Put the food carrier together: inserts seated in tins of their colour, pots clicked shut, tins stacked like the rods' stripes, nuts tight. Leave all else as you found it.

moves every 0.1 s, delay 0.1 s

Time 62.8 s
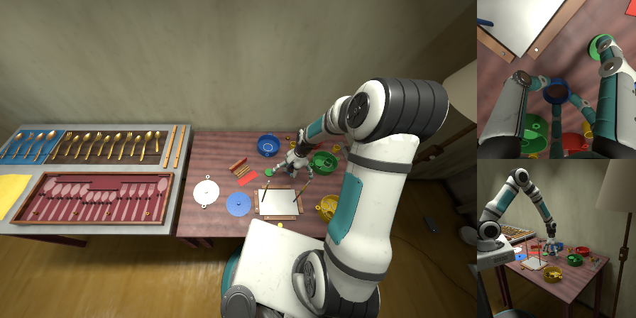C557 R565701362500600500517500599044t500470646i593469643m519524646r483524647l406469643e558554304

hold
hold
R498498503
R495496508
R491494517500501500500
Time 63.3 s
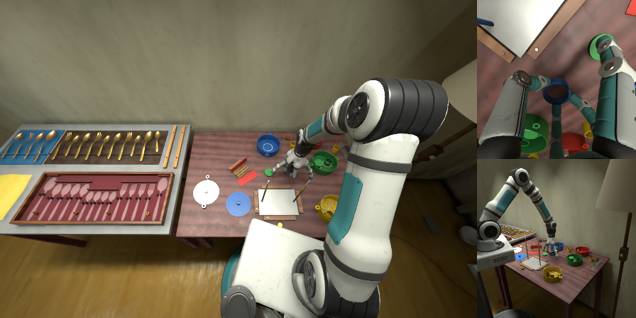C557 R564701363500600500517500599044t500470646i593469643m519524646r483524647l406469643e557555305

R487492526
R482490534500501500500
R478489540
R477489543501502500500
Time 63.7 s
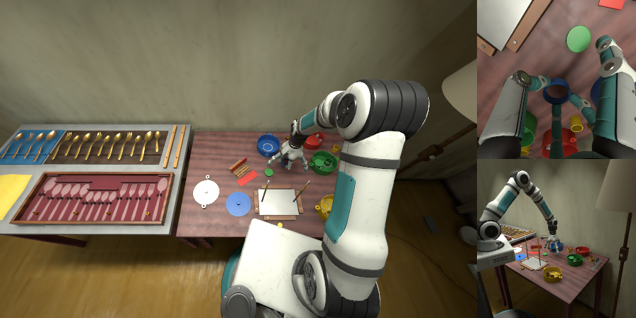C557 R557698376500600500518500598044t500470646i593469643m519524646r483524647l406469643e553559310

R476491544501502501500
R476494544501502501500
R477497542
R480502536501501500500
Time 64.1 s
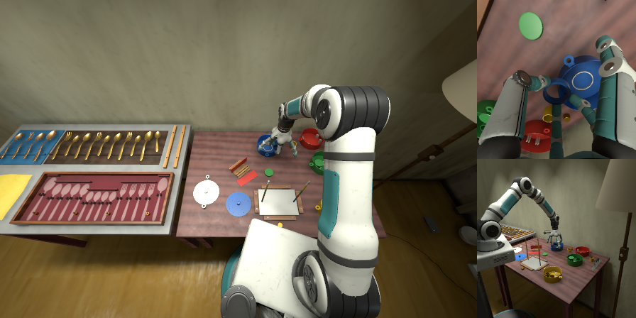C557 R546695396500600500521500598044t500470646i593469643m519524646r483524647l406469643e548569318

R485506528m497497499
R492508515
R498507505
R500504500
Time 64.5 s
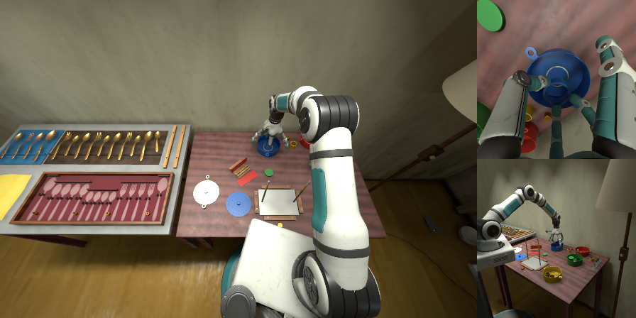C557 R540698406500600500522500598044t500470646i593469643m519525646r483524647l406469643e546577323

hold
hold
hold
hold
R501502499
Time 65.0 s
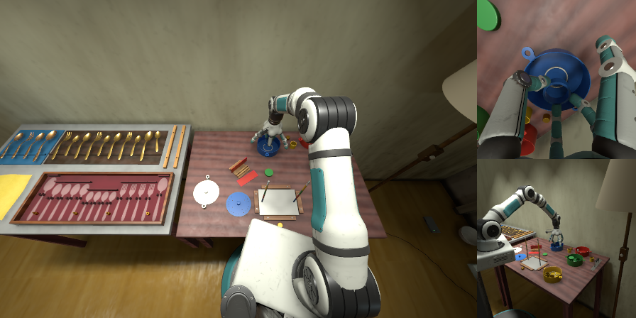C557 R540699407500600501522499598044t500470646i593469643m519525646r483524647l406469643e546577323

R501507498
R500515498500501500500
R500520498
R500519498
